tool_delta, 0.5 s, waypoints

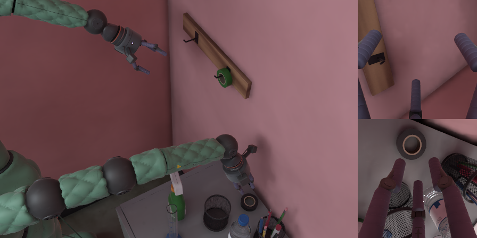R 226 1198 659, 37 93 -5, 92 -37 -14, 36. L -84 894 986, 75 66 1, -50 59 -63, 95. Camera 2156, -1 78 63, 100 1 0

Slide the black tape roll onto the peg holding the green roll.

R500497509500500500500 L500500500
